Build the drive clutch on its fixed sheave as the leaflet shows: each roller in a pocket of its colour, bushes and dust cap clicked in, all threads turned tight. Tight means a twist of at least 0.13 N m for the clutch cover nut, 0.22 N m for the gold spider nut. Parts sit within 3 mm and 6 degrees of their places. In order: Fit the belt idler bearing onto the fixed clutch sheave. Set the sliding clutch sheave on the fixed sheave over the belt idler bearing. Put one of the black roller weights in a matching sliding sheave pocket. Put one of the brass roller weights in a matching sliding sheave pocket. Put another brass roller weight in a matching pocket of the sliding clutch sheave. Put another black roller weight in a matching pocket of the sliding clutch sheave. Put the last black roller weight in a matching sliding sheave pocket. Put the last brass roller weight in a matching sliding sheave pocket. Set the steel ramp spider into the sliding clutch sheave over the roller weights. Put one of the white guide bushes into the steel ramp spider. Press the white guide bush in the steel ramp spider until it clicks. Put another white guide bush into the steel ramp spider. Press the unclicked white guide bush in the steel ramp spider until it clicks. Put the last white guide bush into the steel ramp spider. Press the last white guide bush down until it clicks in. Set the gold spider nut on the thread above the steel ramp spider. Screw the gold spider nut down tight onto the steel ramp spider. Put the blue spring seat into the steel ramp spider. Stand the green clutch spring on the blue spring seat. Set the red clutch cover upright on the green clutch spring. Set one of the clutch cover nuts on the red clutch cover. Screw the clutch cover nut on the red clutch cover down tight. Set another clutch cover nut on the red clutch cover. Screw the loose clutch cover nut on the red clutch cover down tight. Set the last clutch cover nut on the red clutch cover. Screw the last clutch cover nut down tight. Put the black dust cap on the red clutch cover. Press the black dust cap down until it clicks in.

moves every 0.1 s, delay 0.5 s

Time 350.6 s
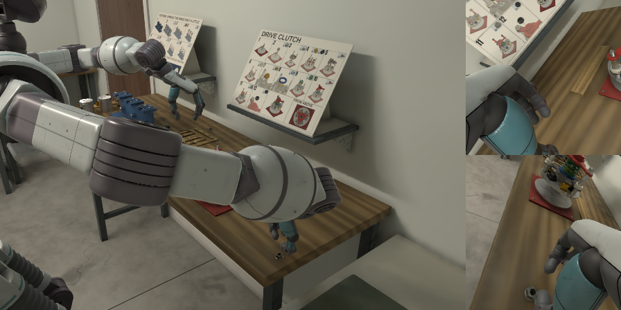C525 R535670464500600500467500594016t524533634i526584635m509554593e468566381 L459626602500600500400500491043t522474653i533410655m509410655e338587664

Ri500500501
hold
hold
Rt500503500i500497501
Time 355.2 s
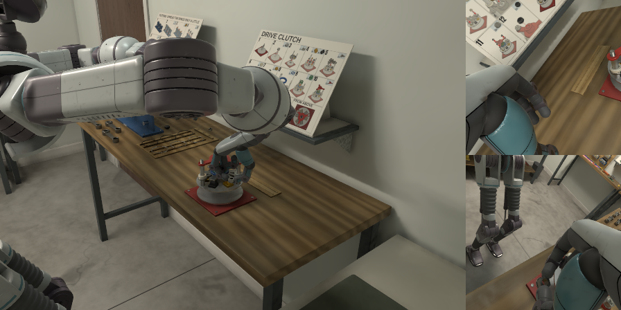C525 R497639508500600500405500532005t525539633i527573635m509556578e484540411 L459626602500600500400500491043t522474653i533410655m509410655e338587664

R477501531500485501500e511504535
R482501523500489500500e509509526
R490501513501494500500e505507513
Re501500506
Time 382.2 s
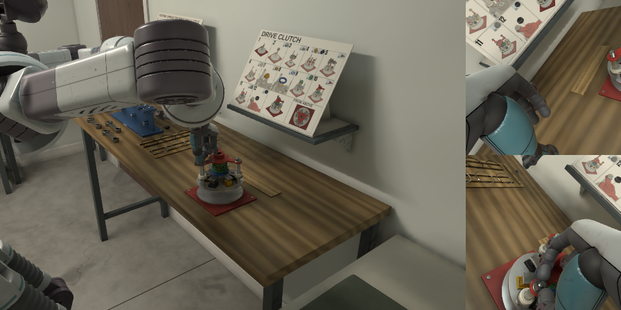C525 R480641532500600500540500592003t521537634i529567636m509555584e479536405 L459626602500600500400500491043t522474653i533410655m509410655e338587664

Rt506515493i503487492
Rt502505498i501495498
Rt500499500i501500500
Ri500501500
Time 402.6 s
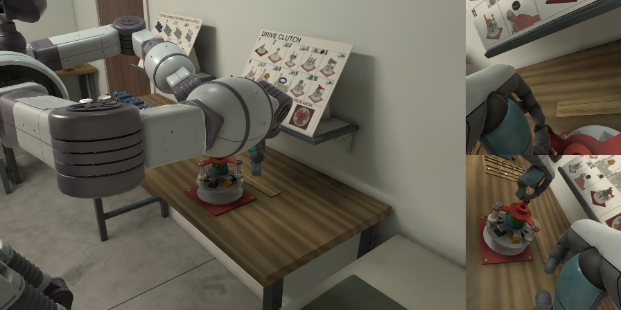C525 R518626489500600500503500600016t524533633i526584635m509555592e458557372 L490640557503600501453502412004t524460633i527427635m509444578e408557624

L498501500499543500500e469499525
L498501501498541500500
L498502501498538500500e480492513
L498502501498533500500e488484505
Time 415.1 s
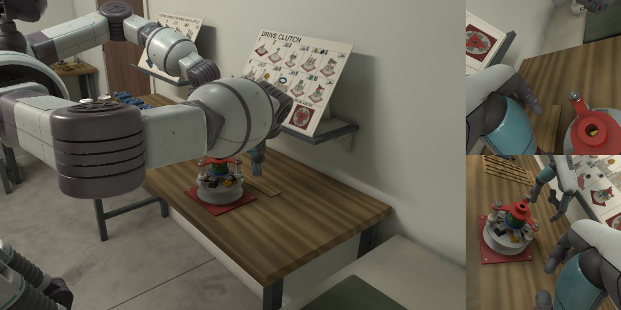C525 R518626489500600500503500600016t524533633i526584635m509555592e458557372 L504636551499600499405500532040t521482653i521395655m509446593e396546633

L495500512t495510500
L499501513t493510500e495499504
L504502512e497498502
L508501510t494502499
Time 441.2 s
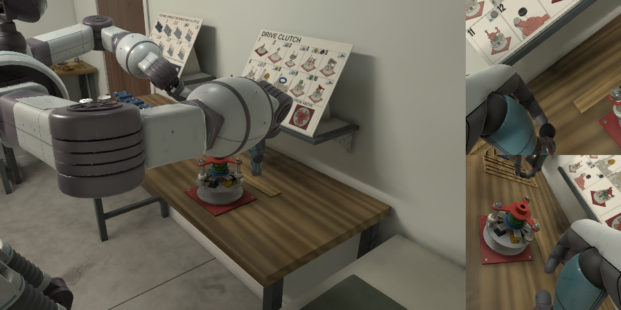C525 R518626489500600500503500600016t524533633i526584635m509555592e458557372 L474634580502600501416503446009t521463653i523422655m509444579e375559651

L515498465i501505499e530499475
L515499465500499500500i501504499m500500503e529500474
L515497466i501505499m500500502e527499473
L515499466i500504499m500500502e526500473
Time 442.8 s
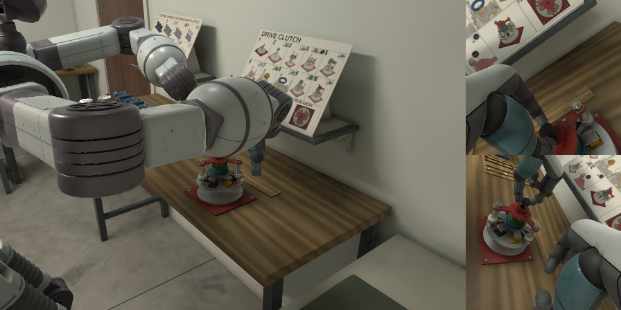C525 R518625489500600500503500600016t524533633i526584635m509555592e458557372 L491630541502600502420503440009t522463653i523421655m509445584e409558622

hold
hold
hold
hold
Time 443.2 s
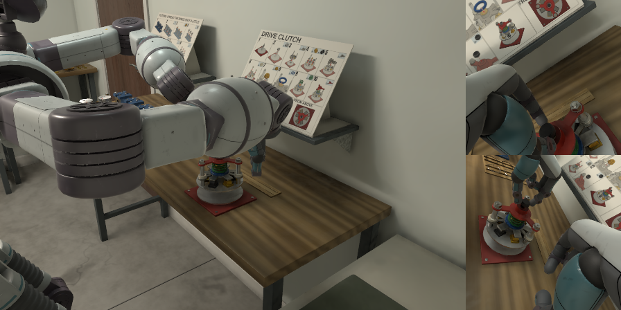C525 R518626489500600500503500600016t524533633i526584635m509555592e458557372 L491632541507600503420507440009t522463653i523421655m509445584e409559622

Lt500497500
Lt500499500i500501500
Lt500501500i500499500
hold
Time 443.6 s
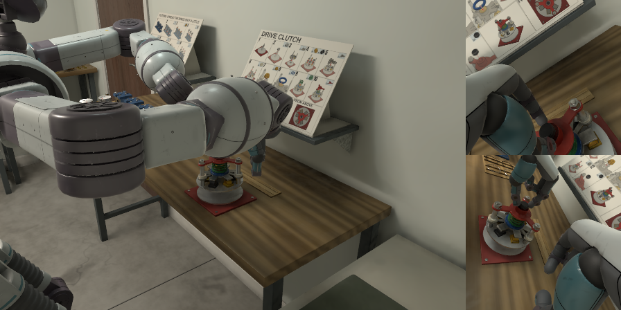C525 R518626489500600500503500600016t524533633i526584635m509555592e458557372 L491633541507600503420507440009t522463653i523421655m509445584e409560622

Lt500501500i500499500
Lt500501500i500499500
Lt500502500i499498500
hold
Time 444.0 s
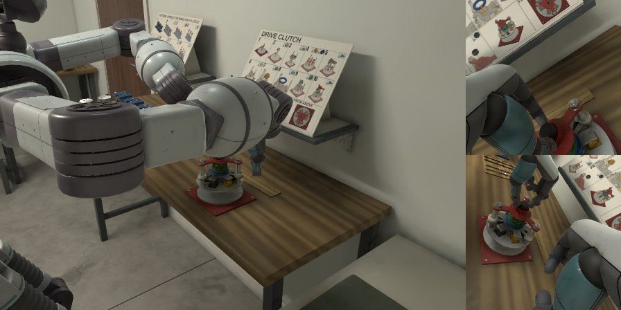C525 R518626489500600500503500600016t524533633i526584635m509555592e458557372 L491633541507600503420507440011t522464653i523420655m509445584e409560622

Lt500501500i500499500m500500502
Lm500500503
Lm500499504
L500497500m500500503
L500493500m500500503
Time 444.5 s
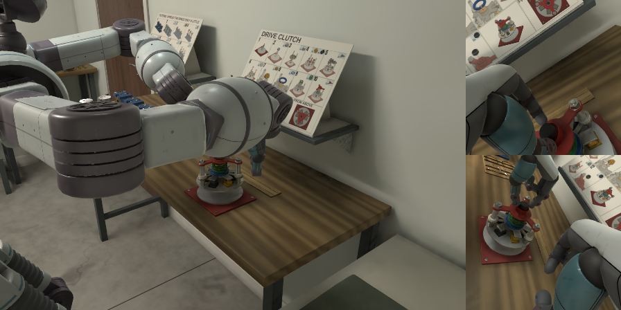C525 R518626489500600500503500600016t524533633i526584635m509555592e458557372 L491633541507600503420507440014t521466653i523418655m509445584e409560622

L501491498m500500503
L501492497
L501495498m500500502
Lm500500502
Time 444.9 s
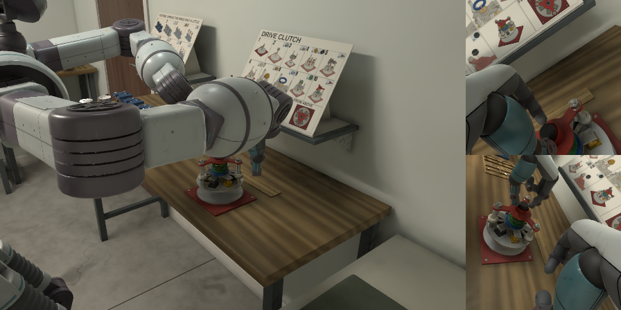C525 R518626489500600500503500600016t524533633i526584635m509555592e458557372 L491633541507600503420507440014t521466653i523418655m509445588e409559622

hold
Lm500500501
Lt500498500i500502500
Lt500495500i500506500
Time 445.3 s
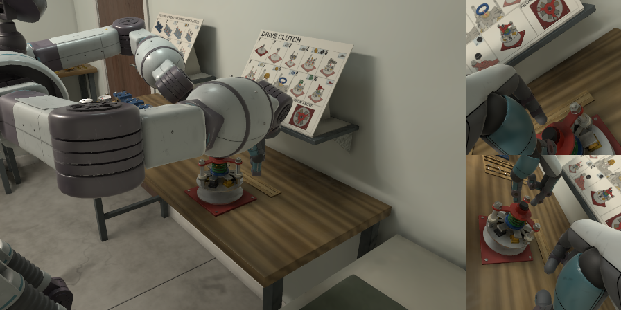C525 R518626489500600500503500600016t524533633i526584635m509555592e458557372 L491629540507600503420507440014t521466653i523418655m509445591e409558622

hold
Lt500496500i501506500
Lt500496500i501506500
Lt500496500i501506500
Lt500496500
Lt500496500
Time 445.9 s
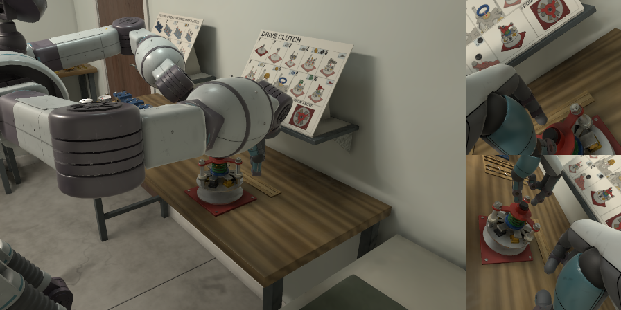C525 R518626489500600500503500600016t524533633i526584635m509555592e458557372 L491629540507600503420507440010t521463653i523421655m509445593e409558622

Lt500496500i500501500
Lt500497499i501505499
Lt500499500i500501500
L500501500t500499500
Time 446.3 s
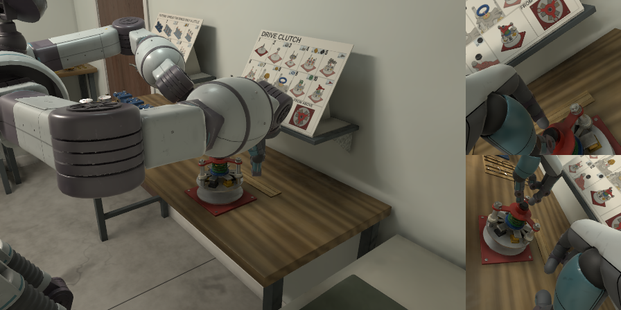C525 R518626489500600500503500600016t524533633i526584635m509555592e458557372 L491629540507600503420507440001t522458653i524429655m509445593e409558622

L500502500
L500504500
L500505500i500499500e501499498
L500507500
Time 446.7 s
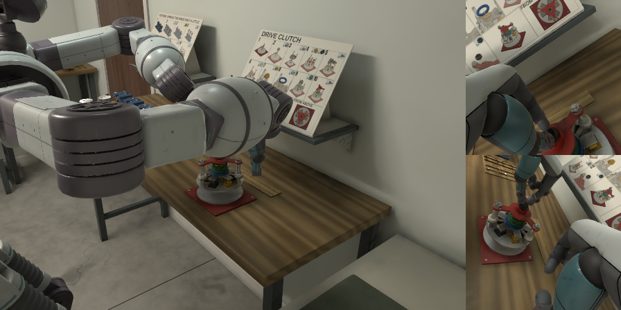C525 R518626489500600500503500600016t524533633i526584635m509555592e458557372 L491629540507600503420507440000t522454653i525432655m509445593e409558622

L500508500
L500511500t499500500
L500513500
L500516500
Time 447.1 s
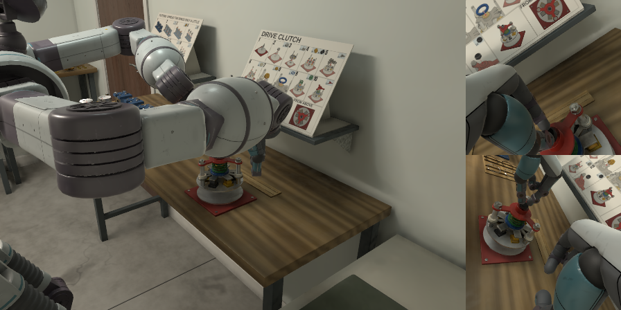C525 R518626489500600500503500600016t524533633i526584635m509555592e458557372 L491630540507600503420507440000t522454653i525431655m509445593e410558621

L501518500
Lt500502501
L501518501
hold
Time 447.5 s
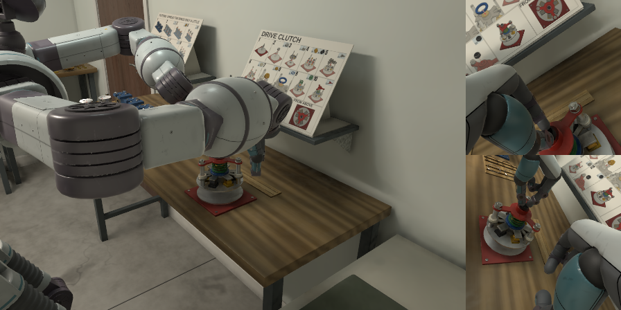C525 R518625489500600500503500600016t524533633i526584635m509555592e458557372 L491631540507600503421508440000t522453653i524430655m509445593e410559621

hold
L501500501t499508501i499496500
L499483501t500513501i499491500e497486501
L490469501t499518501i498487499e493477503
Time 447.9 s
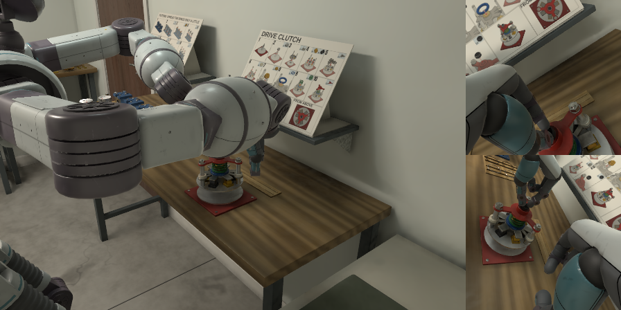C525 R517625489500600500503500600016t524533633i526584635m509555592e458557372 L491631540508600503421509440000t521452653i524430655m509445593e410559621

L476463501t500512500i498489500
L465468501t501509500i499490500
L463474501
L471481501
L481488501t500501500
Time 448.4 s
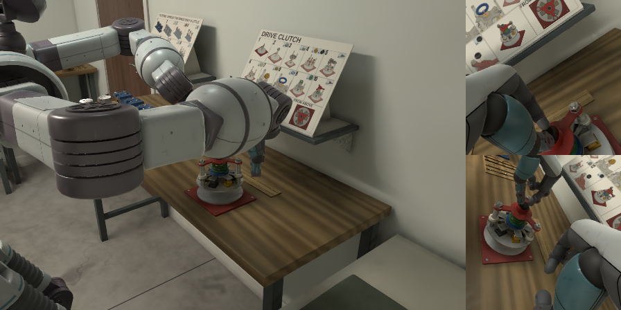C525 R519626490500600500503500600016t524533633i526584635m509555592e458557372 L490625540507600503421507440010t521464654i523422655m509445593e409554622

L491494501
Le498494500
hold
hold
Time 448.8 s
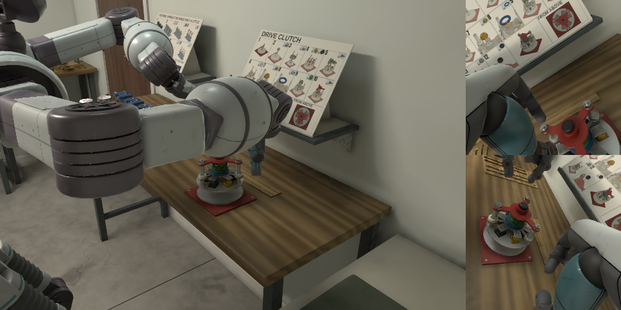C525 R518625489500600500503500600016t524533633i526584635m509555592e457557372 L477615540508600503420508440023t522472654i522412655m509445593e403549627

hold
hold
hold
L500501500
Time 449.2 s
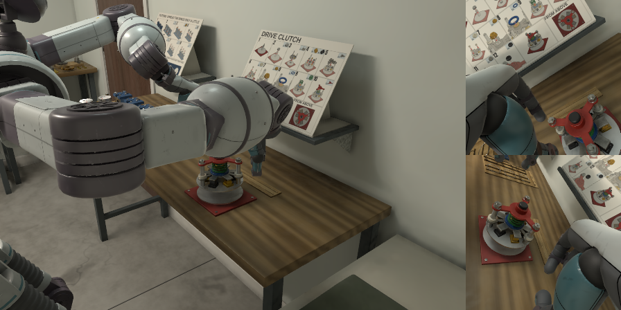C525 R518625489500600500503500600016t524533633i526584635m509555592e458557372 L474612541507600503421507440024t522473654i522412655m509445593e401546628

hold
hold
hold
hold
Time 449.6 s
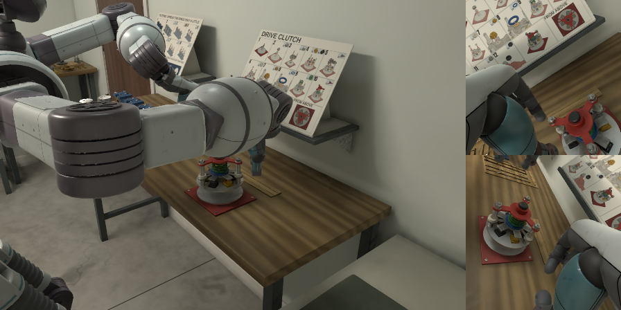C525 R518625489500600500503500600016t524533633i526584635m509555592e458557372 L474612541507600503420507440024t522473654i522412655m509445593e401546628

hold
hold
hold
hold
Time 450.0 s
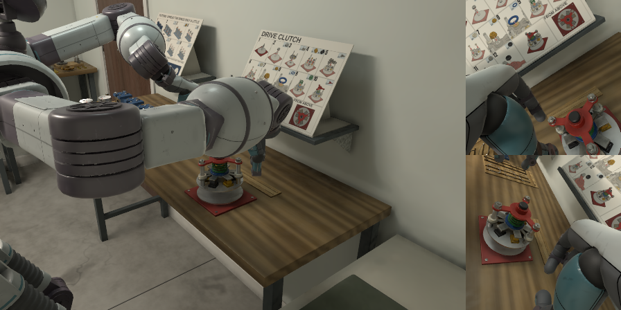C525 R518625489500600500503500600016t524533633i526584635m509555592e458557372 L474612541507600503420507440024t522473654i522412655m509445593e401546628

hold
hold
hold
hold
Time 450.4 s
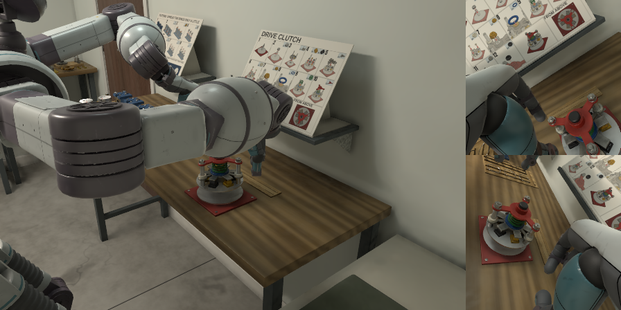C525 R518625489500600500503500600016t524533633i526584635m509555592e458557372 L474612541507600503420507440024t522473654i522412655m509445593e401546628

done
